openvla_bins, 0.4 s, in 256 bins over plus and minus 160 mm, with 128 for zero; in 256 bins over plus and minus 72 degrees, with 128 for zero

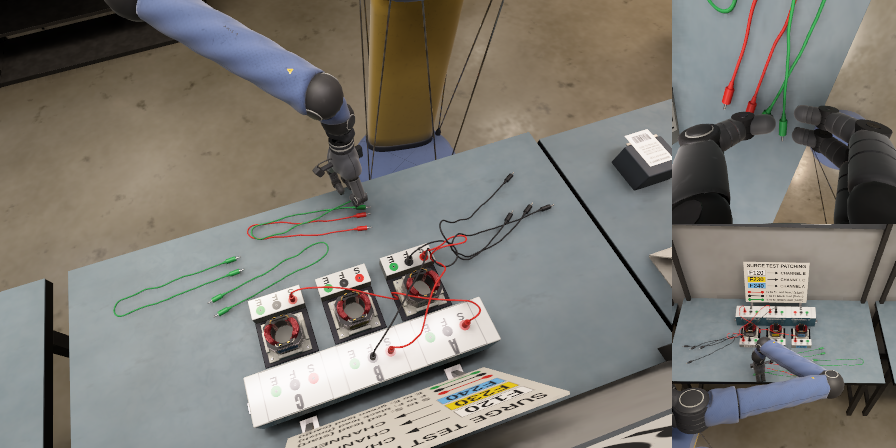R 38 -80 1123, 13 59 80, -47 -67 57, 20, tips 0 -22 159, 15 21 160, -15 21 160. Base. Camera 992, -5 -46 -89

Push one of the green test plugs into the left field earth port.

129 148 123 128 128 128 34 128 128 128 128 128 128 128 128 128 128 128 128
